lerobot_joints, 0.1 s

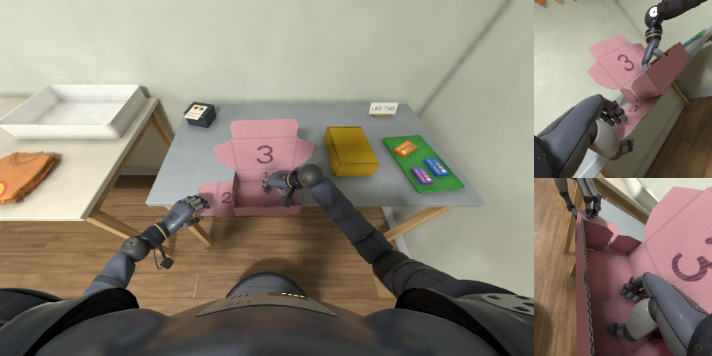R joints 19 18 -37 103 35 -71 -14, 471 -33 777, 1 0 -100, 58 81 1, 54, tips 15 13 124, 21 82 125, 4 81 125, -12 81 122, -27 82 110. L joints -30 34 2 108 116 -29 -92, 398 239 773, 50 -39 -78, -61 48 -63, 33, tips 16 -25 123, 21 -71 125, 4 -74 125, -12 -76 122, -28 -78 109. Torso joints 691. Base. Head 0 55. Camera 118 -1 1392, 58 0 -82, 0 -100 0
{"right_j1.pos": 19.1, "right_j2.pos": 18.2, "right_j3.pos": -36.7, "right_j4.pos": 103.3, "right_j5.pos": 35.5, "right_j6.pos": -70.5, "right_j7.pos": -13.7, "right_grip.pos": 56, "right_thumb_x.pos": 14.6, "right_thumb_y.pos": 12.7, "right_thumb_z.pos": 124.0, "right_index_x.pos": 20.8, "right_index_y.pos": 81.8, "right_index_z.pos": 125.4, "right_middle_x.pos": 3.8, "right_middle_y.pos": 81.3, "right_middle_z.pos": 125.2, "right_ring_x.pos": -12.2, "right_ring_y.pos": 80.8, "right_ring_z.pos": 121.6, "right_little_x.pos": -27.5, "right_little_y.pos": 82.3, "right_little_z.pos": 109.5, "left_j1.pos": -29.6, "left_j2.pos": 34.1, "left_j3.pos": 2.1, "left_j4.pos": 108.1, "left_j5.pos": 116.2, "left_j6.pos": -28.6, "left_j7.pos": -91.9, "left_grip.pos": 34, "left_thumb_x.pos": 15.8, "left_thumb_y.pos": -24.9, "left_thumb_z.pos": 123.3, "left_index_x.pos": 21.1, "left_index_y.pos": -71.3, "left_index_z.pos": 125.0, "left_middle_x.pos": 3.8, "left_middle_y.pos": -73.7, "left_middle_z.pos": 124.7, "left_ring_x.pos": -12.1, "left_ring_y.pos": -76.3, "left_ring_z.pos": 121.9, "left_little_x.pos": -27.7, "left_little_y.pos": -77.8, "left_little_z.pos": 109.2, "t1.pos": 691.3, "forward.pos": 0.0, "left.pos": 0.0, "turn_left.pos": 0.0, "pan.pos": 0.0, "tilt.pos": 55.0}

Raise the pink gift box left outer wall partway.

{"right_j1.pos": 18.6, "right_j2.pos": 18.3, "right_j3.pos": -36.9, "right_j4.pos": 102.1, "right_j5.pos": 35.6, "right_j6.pos": -69.4, "right_j7.pos": -14.6, "right_grip.pos": 40, "right_thumb_x.pos": 16.1, "right_thumb_y.pos": 19.3, "right_thumb_z.pos": 123.9, "right_index_x.pos": 20.9, "right_index_y.pos": 79.6, "right_index_z.pos": 125.3, "right_middle_x.pos": 3.5, "right_middle_y.pos": 81.3, "right_middle_z.pos": 125.3, "right_ring_x.pos": -12.1, "right_ring_y.pos": 81.0, "right_ring_z.pos": 121.6, "right_little_x.pos": -27.5, "right_little_y.pos": 81.9, "right_little_z.pos": 109.5, "left_j1.pos": -26.7, "left_j2.pos": 35.6, "left_j3.pos": 2.0, "left_j4.pos": 107.8, "left_j5.pos": 117.4, "left_j6.pos": -30.4, "left_j7.pos": -90.5, "left_grip.pos": 43, "left_thumb_x.pos": 14.7, "left_thumb_y.pos": -19.0, "left_thumb_z.pos": 124.5, "left_index_x.pos": 21.1, "left_index_y.pos": -74.8, "left_index_z.pos": 125.1, "left_middle_x.pos": 3.8, "left_middle_y.pos": -75.2, "left_middle_z.pos": 124.8, "left_ring_x.pos": -12.1, "left_ring_y.pos": -76.4, "left_ring_z.pos": 121.9, "left_little_x.pos": -27.6, "left_little_y.pos": -77.9, "left_little_z.pos": 109.2, "t1.pos": 690.9, "forward.pos": -0.1, "left.pos": 0.0, "turn_left.pos": 0.0, "pan.pos": -0.1, "tilt.pos": 55.0}
